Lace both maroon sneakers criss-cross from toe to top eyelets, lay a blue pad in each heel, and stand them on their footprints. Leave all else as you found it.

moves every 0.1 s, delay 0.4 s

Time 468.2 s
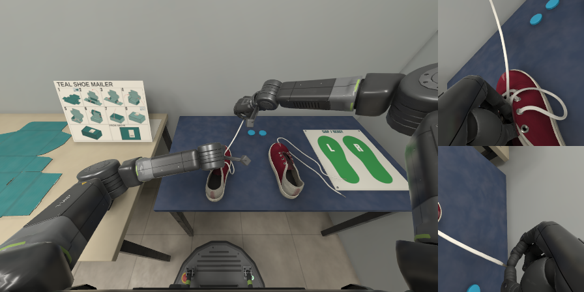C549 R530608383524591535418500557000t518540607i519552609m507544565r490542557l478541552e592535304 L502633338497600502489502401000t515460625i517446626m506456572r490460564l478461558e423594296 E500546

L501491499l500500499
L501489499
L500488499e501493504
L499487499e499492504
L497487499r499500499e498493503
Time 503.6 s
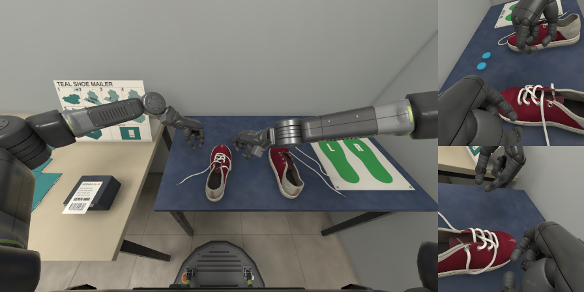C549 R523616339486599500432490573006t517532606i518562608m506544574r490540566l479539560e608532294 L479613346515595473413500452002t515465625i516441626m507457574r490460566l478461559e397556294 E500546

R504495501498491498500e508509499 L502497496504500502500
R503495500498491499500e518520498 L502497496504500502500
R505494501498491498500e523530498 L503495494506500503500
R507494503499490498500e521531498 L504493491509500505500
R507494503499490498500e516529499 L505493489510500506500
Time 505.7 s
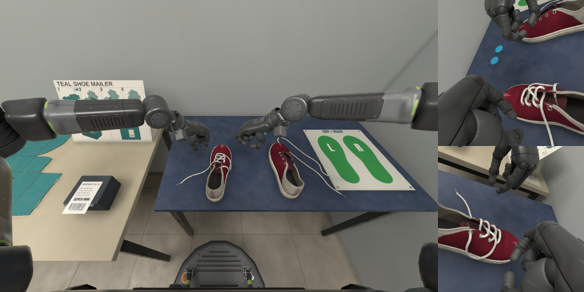C549 R529610343496600492411500545006t517532606i518562608m506544574r490540566l479539560e610533292 L484611340502600493422498438004t515467625i516439626m507457574r490460566l478461559e397543293 E500546

L513504491501480503500
L513504491501479502500
L513505492501480502500
L513505492501480502500e531502514
L513505492501480503500e532499513
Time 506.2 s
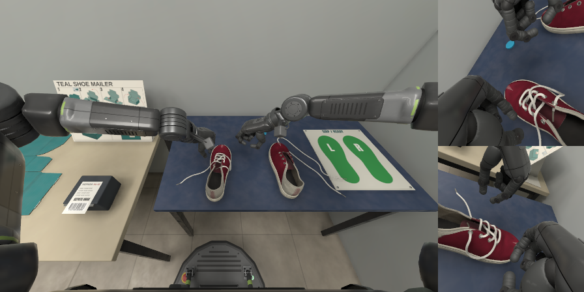C549 R529610343496600492411500545006t517532606i518562608m506544574r490540566l479539560e610533292 L491614337500600494447495416004t515467625i516439626m507457574r490460566l478461559e404541298 E500546

L512509493500481503500
L511513494500484502500
L506521495500489502500
L502521499
L500515500
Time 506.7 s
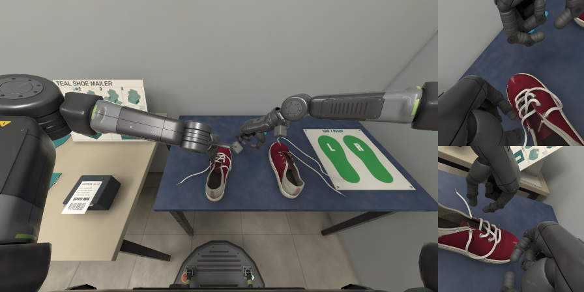C549 R529610343496600492411500545006t517532606i518562608m506544574r490540566l479539560e610533292 L497617333497600495479495402004t515467625i516439626m507457574r490460566l478461559e418542305 E500546

hold
hold
hold
hold
hold
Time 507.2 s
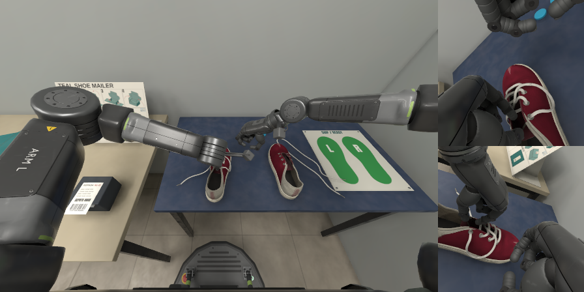C549 R529611343496600492411500545006t517532606i518562608m506544574r490540566l479539560e609533293 L500627333495600495496495400004t515467625i516439626m507457574r490460566l478461559e426549309 E500546

L498499500
hold
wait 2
L499503498
L500508498
L500511498500500499500
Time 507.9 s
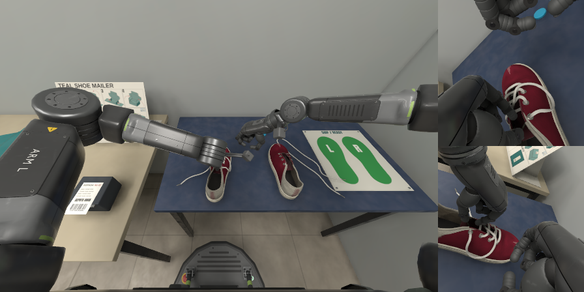C549 R529611343496600492411500545006t517532606i518562608m506544574r490540566l479539560e610533293 L500627333496600495495495400004t515467625i516439626m507457574r490460566l478461559e426550309 E500546

L500509499
L499508499
L499506499
hold
hold
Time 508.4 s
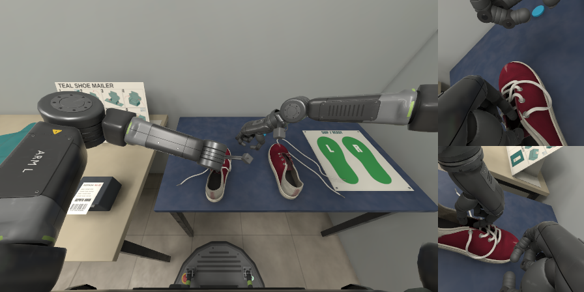C549 R529611343496600492411500545006t517532606i518562608m506544574r490540566l479539560e609533293 L500630332496600495495495400004t515467625i516439626m507457574r490460566l478461559e426552309 E500546

Li499500500
Lt500494500i500506500
hold
Lt500494500i501507500
Lt500494499i501507499
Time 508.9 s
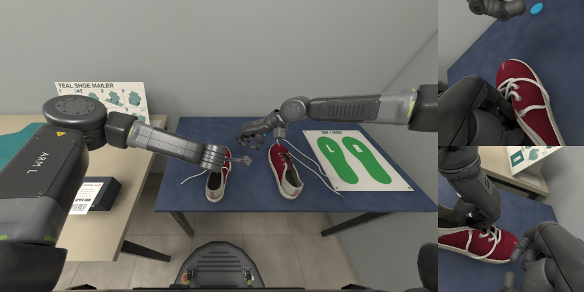C549 R529611343496600492411500545006t517532606i518562608m506544574r490540566l479539560e610533293 L500632332496600495495495400004t515467625i516439626m507457574r490460566l478461559e426554309 E500546

L499498499t500494500i501507499
L499494499t500494499i501507498
L500490499t500493499
L500487499t500495499i501504499
L499486500t500491497i501508498m500500498r500499499l500500499
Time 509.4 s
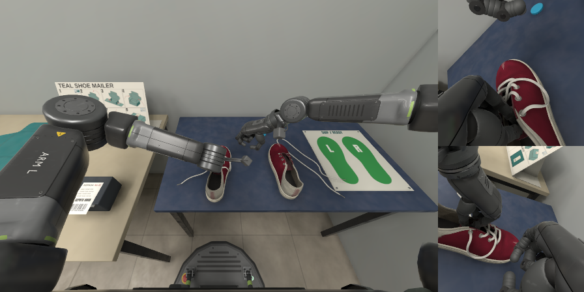C549 R529611343496600492411500545006t517532606i518562608m506544574r490540566l479539560e610533293 L500632332496600495495495400000t515461625i516446626m507457574r490460566l478461559e426554309 E500546

L498485500t501489496i502510497m500500497r500500497l501500497e497488499
L496485501500502502500m500500497r500500497
L494486503502505504500t501491497m500500497r500500497
L493489504504509507500t501489497m500500497r500500497l500500498
L492492505505512510500t500496499i499500500m500500497r500499498l500499498
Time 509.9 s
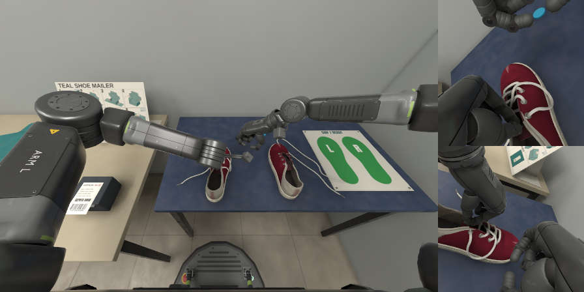C549 R529611343496600492411500545006t517532606i518562608m506544574r490540566l479539560e610533293 L500627332496600495495495400000t515459625i517449625m507457573r490460565l478461559e426551309 E500546

L492494506505514512500t501497499i499499500m499500500r500499500l500499500
L492494507506515513500t501496499i499500500m500500503r500500503l500500502
L491495506506515513500t501494498i500504499m500500503
L491494506506515513500i501503499l500501502e505487499
L491495505505514512500t501493498i501504499r499500500e503485498
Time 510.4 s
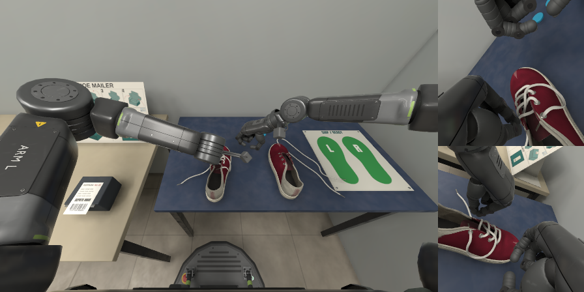C549 R529611343496600492411500545006t517532606i518562608m506544574r490540566l479539560e610533293 L497622335485599501482499402000t514460625i517449625m507457569r490460561l479460555e425545308 E500546

L492495505505513512500t501493498i501505498m500500499r500499499l500500499
L494494505505511509500t501493498i501506498m500500498r500499498
L494499503503508507500t501494498i501505498
L496497502502505504500m500500498r500500498l501500499
hold
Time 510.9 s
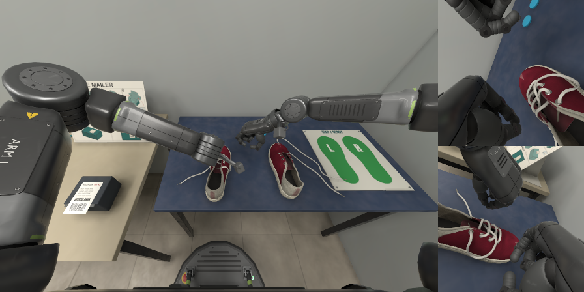C549 R529611343496600492411500545006t517532606i518562608m506544574r490540566l479539560e610534293 L492620339466592516458500409000t514459625i517448626m506457571r490460564l478461558e427539308 E500546

Ll500499499
Lt501495498
hold
Li501504499
Lt500501500i499495501
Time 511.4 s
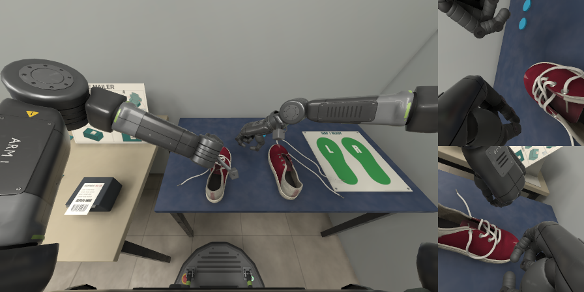C549 R529612344496600492411500545006t517532606i518562608m506544574r490540566l479539560e609534294 L490620341459588524449500414000t514459625i517448626m506457569r490459561l478460555e428537308 E500546

Lt500518503i498478503m500500501
Lt498540502i498458501m500500504r500500502l501501501
Lt501547499i499458498m500500505r500501504l500500502
Lt501535496i500467494m500500504r500501505l500500502
Lt502520495r500500502l500500502
Lr500500501
Lt500504499i500494498l501501502
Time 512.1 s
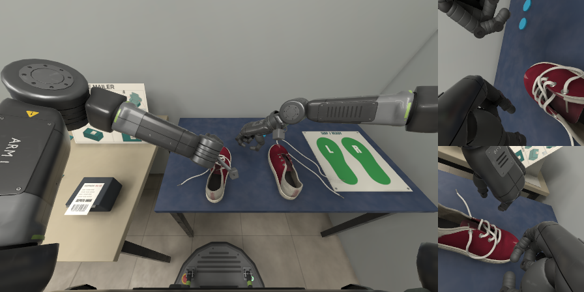C549 R529612344496600492411500545006t517532606i518562608m506544574r490540566l479539560e609534293 L490620341460588524449500414032t513484628i515417629m506457571r490459562l479460556e428537308 E500546

Re500503500 Lt500498501i499500500
L501500498499498498500t500487502i500507501
L503501496497494495500t500484501i500512501
L506500495496490491500t500487498i500511498
L507504492495488488500t500491493i500510493
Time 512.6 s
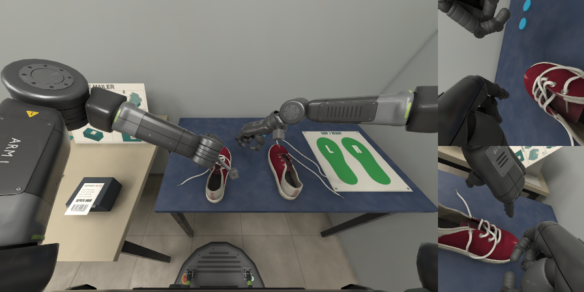C549 R529612344496600492411500545006t517532606i518562608m506544574r490540566l479539560e609534293 L490619341460588524449500414071t515513623i515397625m506457574r490460566l479461559e428537307 E500546

L508505492494487487500t500489486i500511485
L508505492493486486500t501490485i501511484
L508505492493486486500t501490489i501510489
L507505491494486487500t501488494i501510496e495511500
L507508491494487487500i501510500e496512500
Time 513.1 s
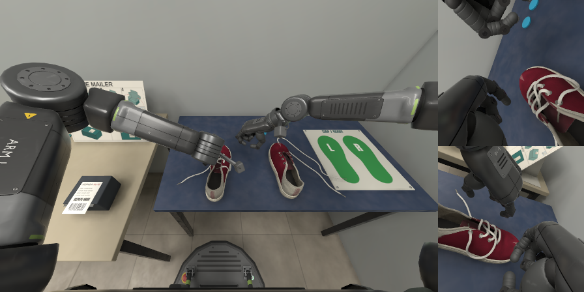C549 R529610343496600492411499545006t517532606i518562608m506544574r490540566l479539560e609532292 L493619338469594513462500408042t515493620i515414621m506457574r490460566l479461559e426539307 E500546

L507512492494488488500t501489499i502512500
L504519493496492491500i501505500
L501521496498496496500i501506500
L499517497t500496500i500504500
Lt499503500i500502499
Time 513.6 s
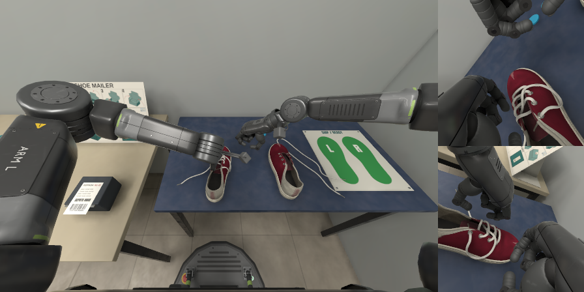C549 R529611343496600492411499545006t517532606i518562608m506544574r490540566l479539560e609532293 L498624334490600498484496401017t517476606i517432608m506457574r490460566l479461559e424546308 E500546

Lt500504500i500501500
Lt500498500i500501500
hold
L499499500
Lt500500499i500501499
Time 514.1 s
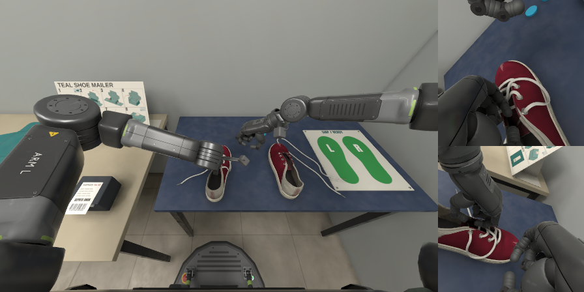C549 R529611343496600492411500545006t517532606i518562608m506544574r490540566l479539560e609533293 L499631332496600494489494401008t517470606i518439608m506457574r490460566l479461559e424553308 E500546

Lt501498498i501504498m500500498r500499499l500500499
Lt500500499i500501500m499500500r499500500l500500501
Lt500498499i500502499m500500499r500500499l500500499
Lt500499501i500498501m500500502r500500501l500500501
hold
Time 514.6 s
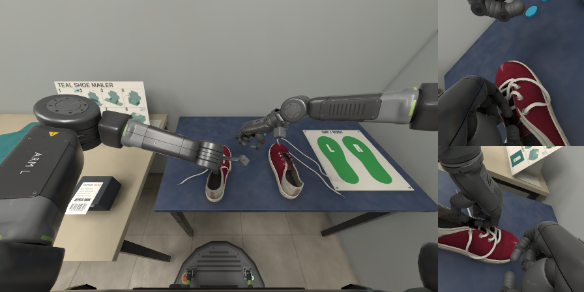C549 R529611343496600492411500545006t517532606i518562608m506544574r490540566l479539560e609533293 L499631332496600494489494401005t517468606i518440608m506457574r490460566l479461559e424553308 E500546

Lt500500501i500498501
L500501499
L500504499
L500507498
L499508498
L499508498
L499507499
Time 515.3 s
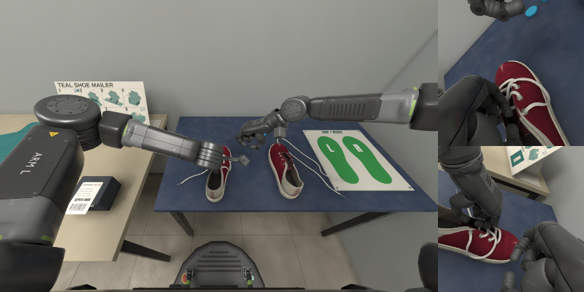C549 R529611343496600492411500545006t517532606i518562608m506544574r490540566l479539560e609533293 L499631332496600494489494401003t518466606i519440608m506457575r490460566l479461560e424553308 E500546

L499505499500499499500
L499504498
L499504498500500500500i499500500
Lt500497500i500503500
Lt500495500i500505500
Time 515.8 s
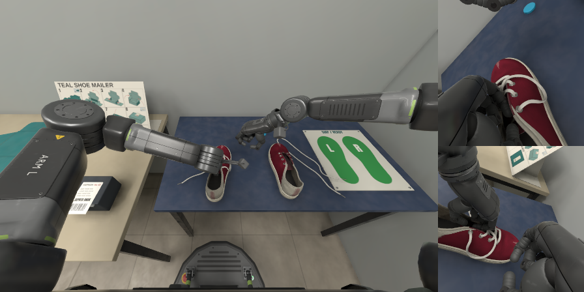C549 R529611343496600492411500545006t517532606i518562608m506544574r490540566l479539560e609533293 L499635332496600495489495401003t518466606i519440608m506457574r490460566l479461560e424556308 E500546

hold
Li501505500
Li501505500
Lt500499500i501505499
Lt500497500i501505499
